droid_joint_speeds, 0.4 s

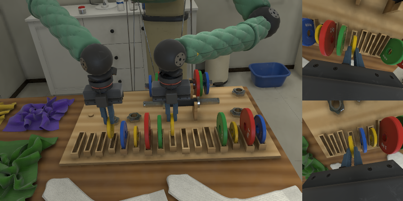R joints 77 10 -100 65 -97 72 -139, 896 83 125, 0 0 -100, -28 96 1, 9. L joints 43 35 -47 87 52 -97 51, 840 276 125, 0 0 -100, -28 96 0, 9. Torso joints 855. Camera 1484 443 613, -79 -29 -54, -30 95 -7

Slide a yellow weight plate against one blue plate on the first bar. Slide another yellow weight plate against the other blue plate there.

[0.00, 0.00, 0.00, 0.01, 0.00, 0.00, 0.00, 1.00, 0.00, 0.00, 0.00, 0.00, 0.00, 0.00, 0.00, 1.00, 0.000]
